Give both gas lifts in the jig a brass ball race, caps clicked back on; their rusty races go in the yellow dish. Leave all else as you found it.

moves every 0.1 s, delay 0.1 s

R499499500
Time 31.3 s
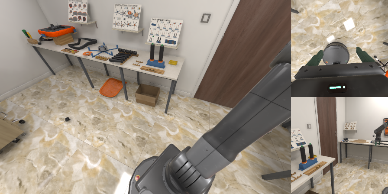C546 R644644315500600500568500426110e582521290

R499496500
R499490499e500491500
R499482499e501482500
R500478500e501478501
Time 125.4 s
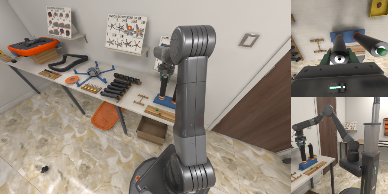C546 R541627410500600500590500457051e537531325

hold
hold
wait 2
R500491499
R500483499
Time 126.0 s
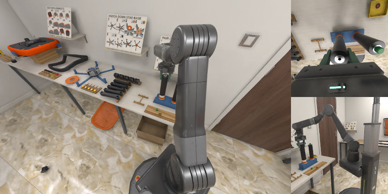C546 R541625410500600500590500457051e537531324

R500469498
R500457498
R500450499
R500447499
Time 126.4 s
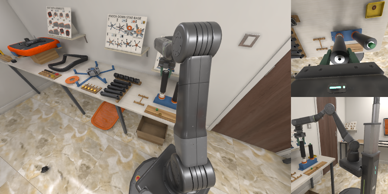C546 R541611410500600500590500457051e537528320

R500445499
R500446499
R500448498
R498452497
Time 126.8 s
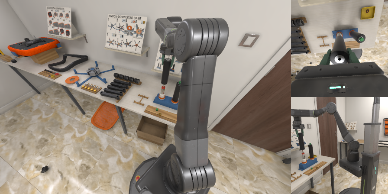C546 R541588410500600500590500457051e538526317

R494465494
R488479489
R480489482
R473494476
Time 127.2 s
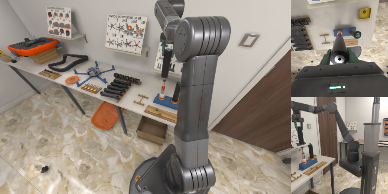C546 R537576407500600500590500457051e536524313

R466497471
R463498469
R468500473
R477504480
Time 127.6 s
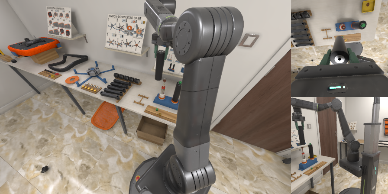C546 R523576395500600500590500457051e533519302

R485516487
R490529490
R495541494
R499547497
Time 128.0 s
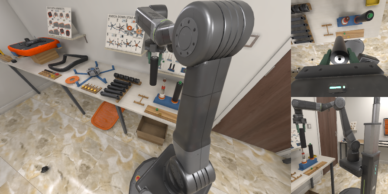C546 R516588390500600500590500457051e532518299

R500550499
R500550499
R501549499
R501549499
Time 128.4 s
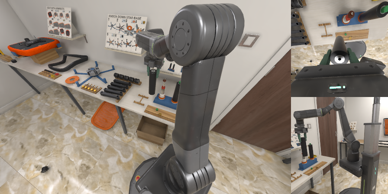C546 R516609390500600500590500457051e530521304

R501550499
R500550499
R500549498
R501546498
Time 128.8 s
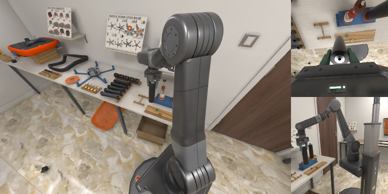C546 R516632390500600500590500457051e527525313

R501538499
R500528499
R500518498
R500510499
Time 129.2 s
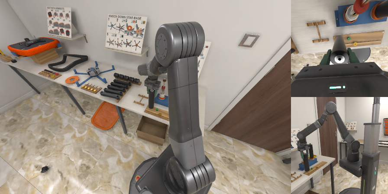C546 R516648390500600500590500457051e524530320

R501504499
R501501499500500500513
hold
hold
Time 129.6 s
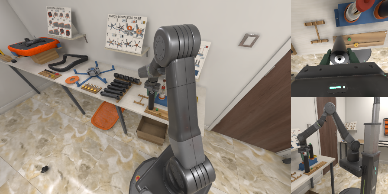C546 R516650390500600500590500457051e524531321

hold
hold
hold
hold
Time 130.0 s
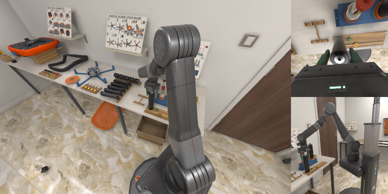C546 R516651390500600500590500457064e524531321

hold
R500494499
R500486499
R500473499
R501463500
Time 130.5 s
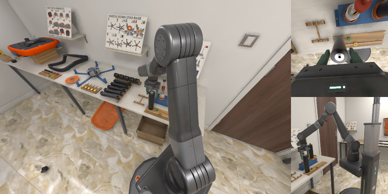C546 R516642390500600500590500457064e525528318

R505456502
R510454506500500500482
R517457512
R524463518
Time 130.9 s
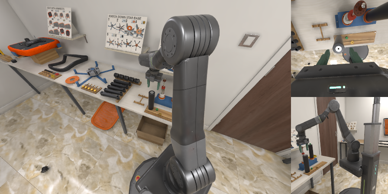C546 R520625393500600500590500457064e530524312

R531472524
R535480527
R535488527
R532493524
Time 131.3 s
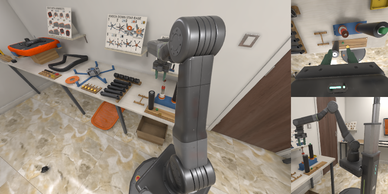C546 R536616406500600500590500457046e535526317

R523497517
R514498510
R506499504
R502499500
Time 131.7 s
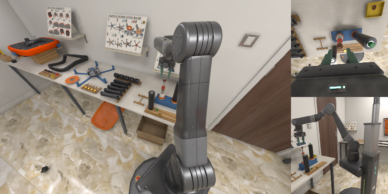C546 R541615410500600500590500457046e537529322

hold
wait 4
R500505498
R500512498
R499518498
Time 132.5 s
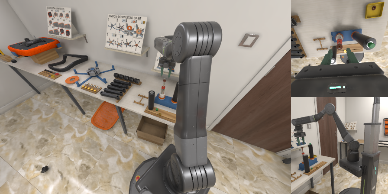C546 R541617410500600500590500457046e537529322

R499521498
R500518499
R501511499
R501505498
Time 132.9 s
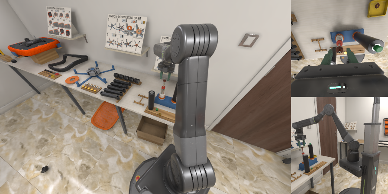C546 R541625410500600500590500457046e537531324

R500502499
hold
hold
R500499498500500500474
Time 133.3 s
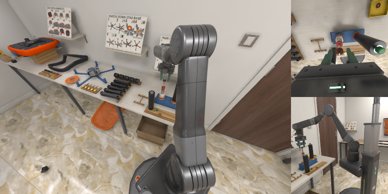C546 R541626410500600500590500457046e537531325

hold
hold
hold
hold
hold
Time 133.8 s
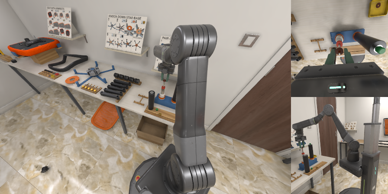C546 R541626410500600500590500457025e537531325

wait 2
R500496499500500500493
R500492499500500500504
R500490499
R500491498
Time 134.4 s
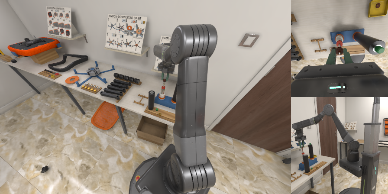C546 R541624410500600500590500457025e537531324

R500494499
hold
R501499499
hold
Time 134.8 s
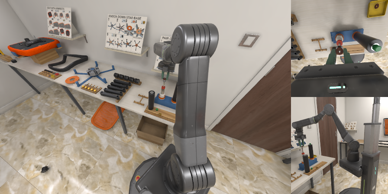C546 R541623410500600500590500457025e537530324

hold
hold
R500493499
R500486499
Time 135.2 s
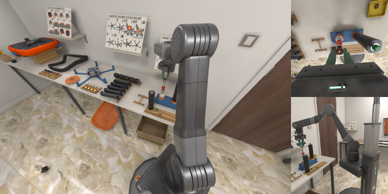C546 R541622410500600500590500457025e537530323

R503481498
R509480498
R523483499
R537488499
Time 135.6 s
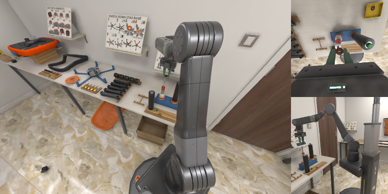C546 R546614410500600500590500457025e539529321

R547494498
R551498498
R553500499
R553500499
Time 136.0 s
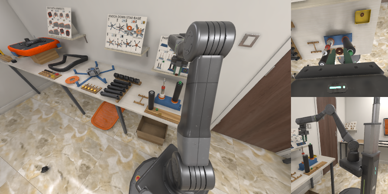C546 R570613410500600500590500457025e548529323

R553501498
R552503498
R551507498
R550512499
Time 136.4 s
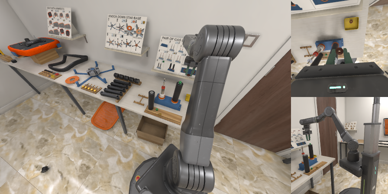C546 R590615409500600500590500457025e557532326

R547520499
R542528498
R534537498
R525543498501500500500
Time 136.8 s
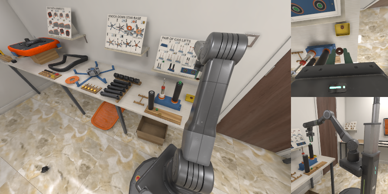C546 R609627409500600500590500457025e567539332

R514548499
R506550499
R501551499
R500551499
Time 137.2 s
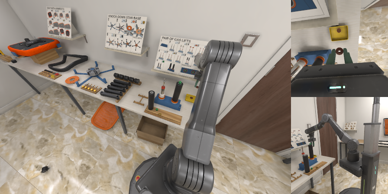C546 R613649409500600500590500457025e571547339

R500548499
R500543499
R499531498
R499518498
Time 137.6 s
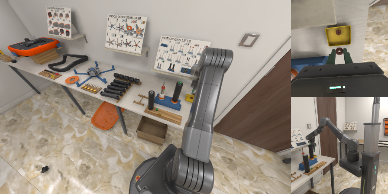C546 R613669409500600500590500457025e573555345

R500507499
hold
hold
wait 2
R503504501501500499500
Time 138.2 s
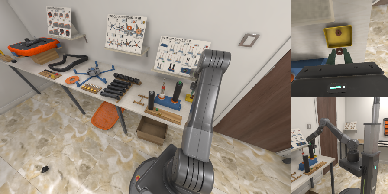C546 R613670409500600500590500457025e574556346

R507510503503500499500
R512520505505500498500
R514527506506500497500
R510528504505500498500
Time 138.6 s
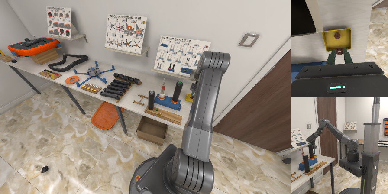C546 R617679412503600506590500457025e576561348

R504524501
R501517499
R500512499
R500505499
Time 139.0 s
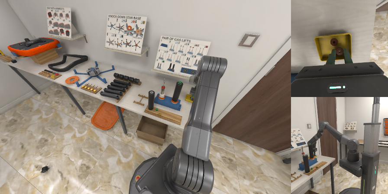C546 R618687412503600508590501457025e578566351

R500501499500500500510
R500500499500500500509
hold
hold
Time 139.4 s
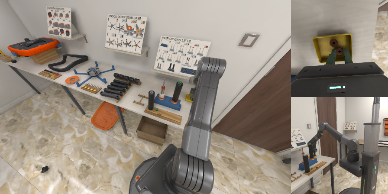C546 R618688412503600508590501457035e578567351

hold
hold
R499492499
R499485499
R497477497499500500500
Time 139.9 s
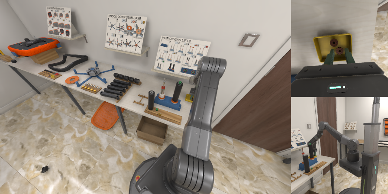C546 R618685412503600508590501457034e577565350

R494474495498500501500
R488478492496500502500
R483485486494500503500
R480492476495500502500
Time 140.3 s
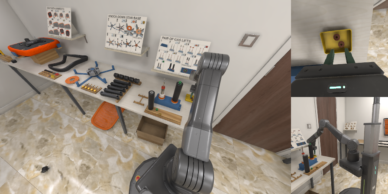C546 R613676409501600502590500457034e574559347

R478496466
R476498458
R475498454
R474499453
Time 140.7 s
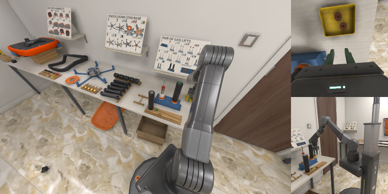C546 R602675390500600501590500457034e569548340

R472499454
R468499458
R464499462499500501512
R459499468
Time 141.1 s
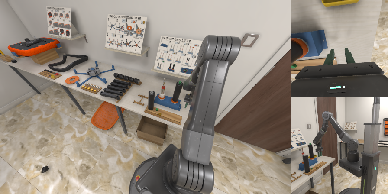C546 R589675374500600500590500457034e562538333

R455499474
R451499483500500500500
R448499491
R447500498
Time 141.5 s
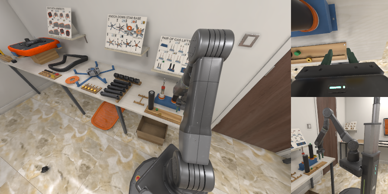C546 R568675367500600500590500457046e549534329

R448500503
R448501505
R449503506
R455507506
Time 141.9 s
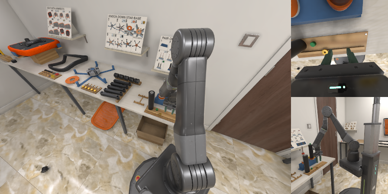C546 R545676369500600500590500457046e535534329

R463510505
R477511503
R490511501
R498506500
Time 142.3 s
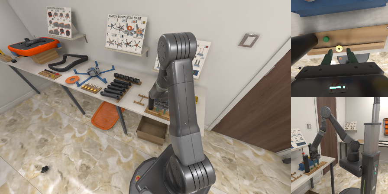C546 R534681371500600500590500457046e528538332

R500502499
hold
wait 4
R501499500
hold
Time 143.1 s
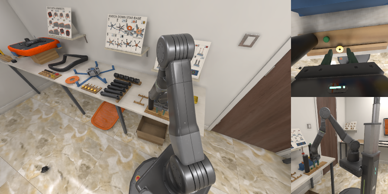C546 R534682371500600500590500457046e527539333

hold
hold
R501503500
R501506500
R501508500
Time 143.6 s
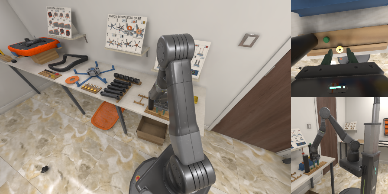C546 R534683371500600500590500457046e527540334

R501508500
R501506500
R500502499
hold
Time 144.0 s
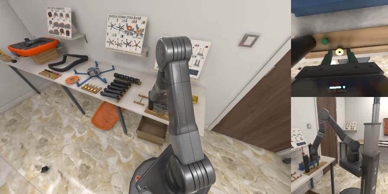C546 R535686371500600500590500457046e527542336

hold
R500500499500500500474
hold
hold
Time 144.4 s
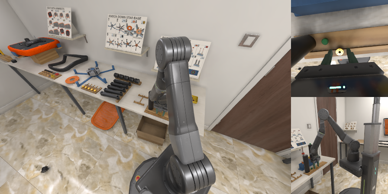C546 R534686371500600500590500457045e527542336

R501499500
hold
hold
R500499499500500500493
R500499499500500500504
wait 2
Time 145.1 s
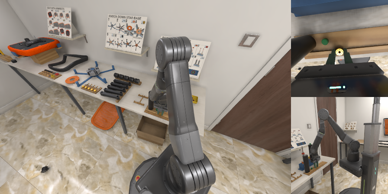C546 R535686371500600500590500457025e527542336

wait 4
R500493499
R500485499
R500473499
R501462499
R501453501
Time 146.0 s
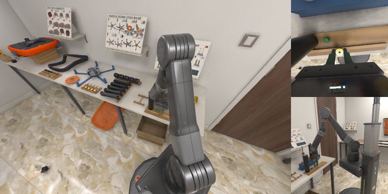C546 R535675371500600500590500457025e529534328

R501450502
R501449504
R501449506
R502450509
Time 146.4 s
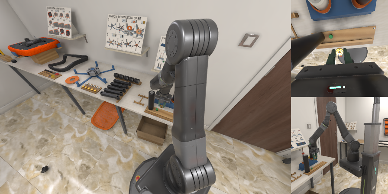C546 R535655373500600500590500457025e533524312

R502451512
R503452517
R504453521
R505457526
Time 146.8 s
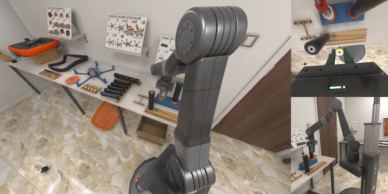C546 R536634379500600500590500457025e536520304

R506461530
R507468537
R508474541
R508483542
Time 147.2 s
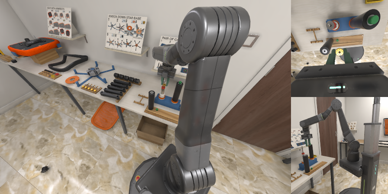C546 R538618394500600500590500457025e537523311

R507489539
R505495529
R503498517
R502499506
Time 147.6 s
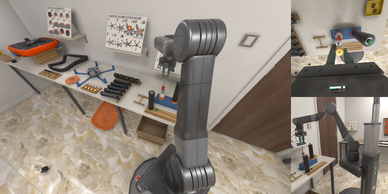C546 R541614409500600500590500457025e537529321

R501499501
hold
hold
hold
hold
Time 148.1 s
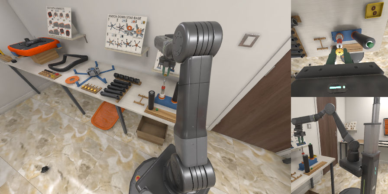C546 R541614410500600500590500457025e537529321

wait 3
R499499498
hold
R500499498
hold
hold
R500506499
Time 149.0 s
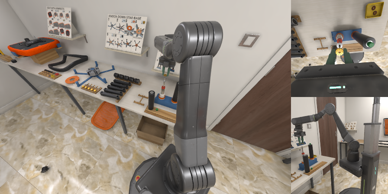C546 R541614410500600500590500457025e537529321

R501512499
R501514499
R500514499
R500514499
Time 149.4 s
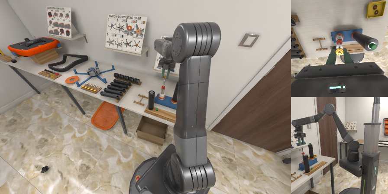C546 R541620410500600500590500457025e537530323

R500514499
R500512498
R500510499
R500506499
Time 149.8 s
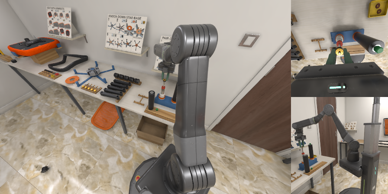C546 R541626410500600500590500457025e537531325

R500502499500500500511
hold
hold
hold
